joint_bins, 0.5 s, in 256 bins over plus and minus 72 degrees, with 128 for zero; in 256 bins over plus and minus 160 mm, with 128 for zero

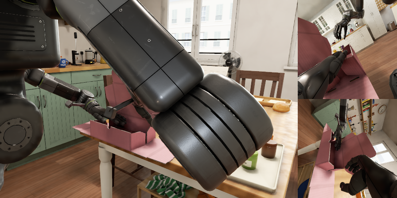R joints 1 52 -39 131 9 -36 -1, 365 -140 128, 58 -1 -82, 43 86 29, 44, tips 15 17 124, 21 76 125, 4 76 125, -13 77 121, -27 79 109. L joints 42 36 -74 62 139 -58 -103, 400 109 0, -12 -47 -88, -4 88 -47, 28, tips 56 -104 74, 27 -143 96, 5 -150 106, -17 -142 101, -40 -123 85. Torso joints 351. Base. Camera -186 -553 353, 78 58 -22, 60 -80 1

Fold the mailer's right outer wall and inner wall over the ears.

123 113 134 131 119 115 137 199 128 114 128 128 141 128 128 142 128 128 142 128 128 140 126 128 128 128 128 128 128 128 77 130 129 128 128 128 128 128 128 128 128 128 128 127 129 129 128 128 128 128
